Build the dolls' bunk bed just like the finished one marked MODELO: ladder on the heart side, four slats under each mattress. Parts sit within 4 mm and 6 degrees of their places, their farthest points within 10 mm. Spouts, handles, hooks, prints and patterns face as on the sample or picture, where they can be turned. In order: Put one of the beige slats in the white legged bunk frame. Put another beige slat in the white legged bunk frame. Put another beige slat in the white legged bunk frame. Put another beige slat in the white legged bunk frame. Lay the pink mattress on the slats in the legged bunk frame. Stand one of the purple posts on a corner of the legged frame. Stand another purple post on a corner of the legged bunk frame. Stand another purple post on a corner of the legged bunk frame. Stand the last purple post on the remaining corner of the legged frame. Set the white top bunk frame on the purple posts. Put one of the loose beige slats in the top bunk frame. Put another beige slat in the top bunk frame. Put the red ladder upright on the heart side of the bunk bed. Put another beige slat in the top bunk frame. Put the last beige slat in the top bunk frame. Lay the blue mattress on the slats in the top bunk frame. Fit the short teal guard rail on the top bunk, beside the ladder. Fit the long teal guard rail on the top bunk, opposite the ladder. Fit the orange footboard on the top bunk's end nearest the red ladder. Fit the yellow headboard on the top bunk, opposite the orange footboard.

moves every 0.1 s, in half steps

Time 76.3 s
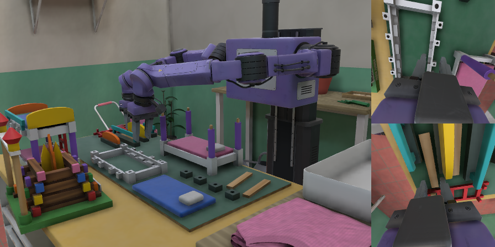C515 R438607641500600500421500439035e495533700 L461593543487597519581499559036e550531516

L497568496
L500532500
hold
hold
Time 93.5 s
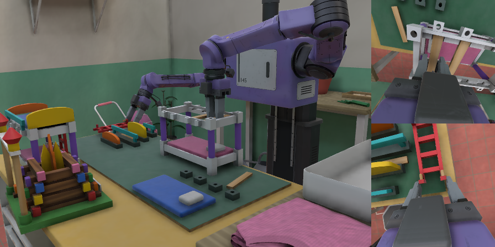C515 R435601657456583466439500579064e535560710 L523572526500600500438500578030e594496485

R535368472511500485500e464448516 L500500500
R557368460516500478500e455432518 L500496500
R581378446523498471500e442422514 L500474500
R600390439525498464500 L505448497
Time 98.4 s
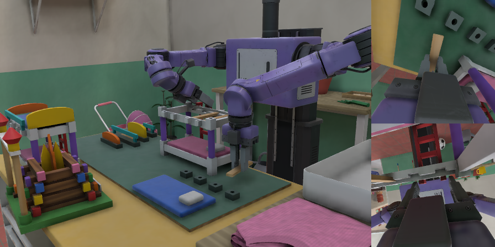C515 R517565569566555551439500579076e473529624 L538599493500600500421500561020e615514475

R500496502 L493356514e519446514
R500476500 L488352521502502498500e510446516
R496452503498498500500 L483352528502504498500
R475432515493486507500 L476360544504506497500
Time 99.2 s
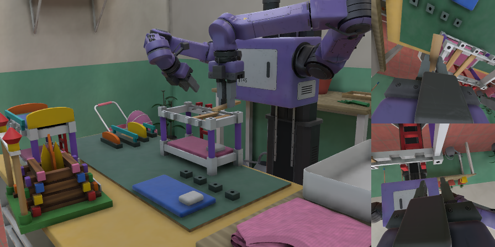C515 R504553577545568557421501561028e475508629 L529557509502600502425500567020e607494483

R350528586456420523500e494476601 L425498632505516495500e385474548
R352538586455420520500e486518621 L424502634505518497500e385482555
R357544581452420514500e487552635 L426502634505518497500e386488562
R364554575453422508500e493578644 L427506630507516496500e389498568
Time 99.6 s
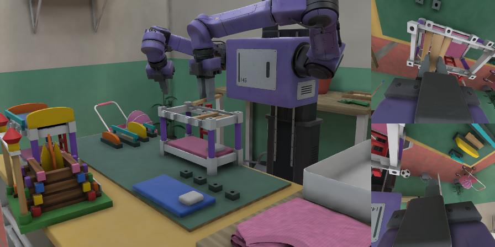C515 R479559592511587549402502519000e473508649 L516556532506600504433501574020e587489493

R370562572452424504500e508594645 L431514621505514497500e398508568
R375574569455426499500e521606639 L450536586504510497500
R381584568456430495500e535600628 L473556546502506500500
R393596563462434492500 L491550514
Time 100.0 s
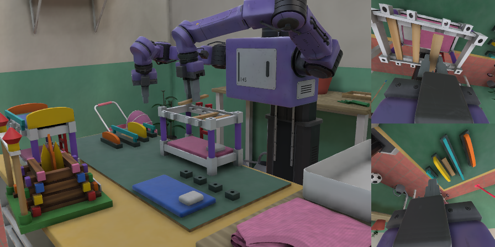C515 R457571604496597523403502474000e475525673 L507561549509599506438501578020e572491502

R404608557465440491500
R418620548472448492500
R433630542478460490500
R457622529484472493500
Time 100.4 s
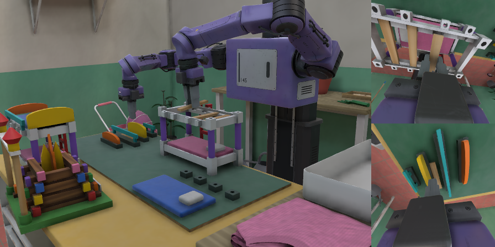C515 R443591612499600504417502445000e482533684 L506564549508599506438500579020e572493502

R475604517491484498500 L500500500
R491566506
hold
hold
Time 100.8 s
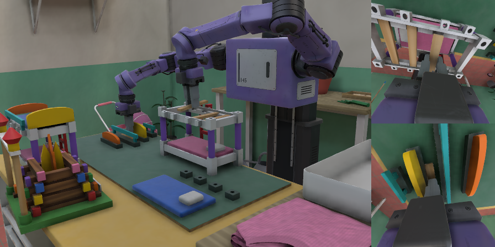C515 R439604614500600501421501439000e482536685 L506565549508599506438500579020e571493502

R500502500
hold
L500502500
L500512500
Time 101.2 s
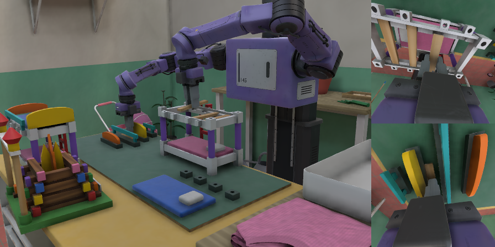C515 R439605614500600501421500439000e482536685 L506565549508599506438500579020e571493502

L500522500500502500500
L497524496
L494518493
L495516495499500504500
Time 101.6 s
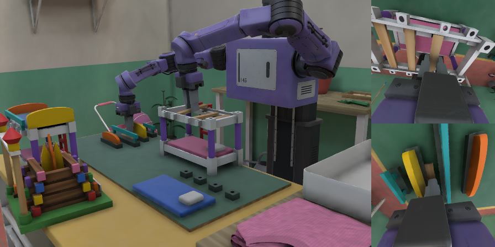C515 R439605614500600501421500439000e482536685 L506568549508599506439500579020e570495501

L497516496496500509500
L500518498490500512500
L500518498489500515500
hold
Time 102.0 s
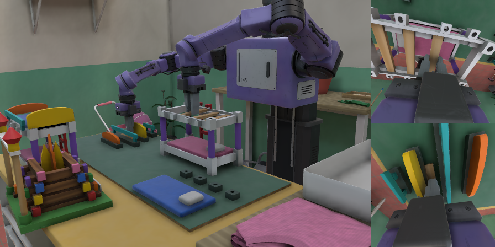C515 R440605614500600501421500439000e482536685 L506571548501600501439500579020e571494502

hold
hold
L500500500
hold
L500500500500500500510
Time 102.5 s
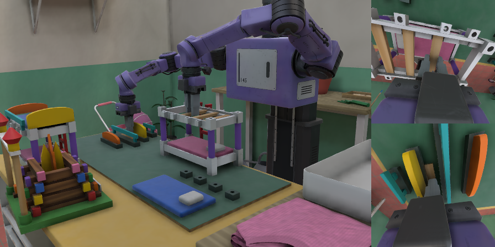C515 R439605614500600501421500439000e482536685 L506572548500600500439500579022e571493502

R496502503
R495508503498502500500
R495518503
R498528502
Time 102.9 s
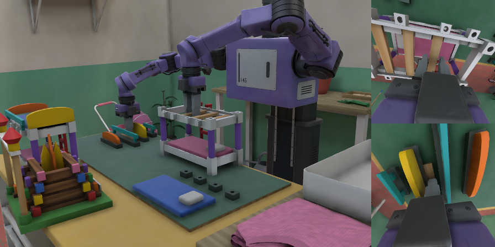C515 R439606615500600500420500440000e482536685 L506572548500600500439500579030e571493502

R498530500
R498524502 L500496500
R495514507 L500476500
R491506514 L501454494e512486500
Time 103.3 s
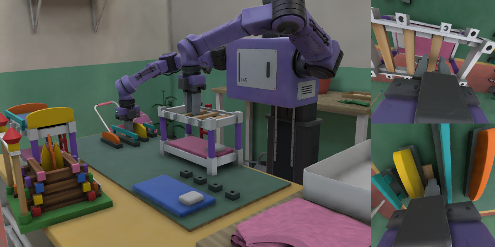C515 R438609615500600499420499440000e482537685 L506570548500600500439500579030e572493502

R486508521 L497440464e526486486
R484508524 L493440428500498500530e537492472
R483508524 L491458389e544504458
R482508522e505506505 L492480365e545518452
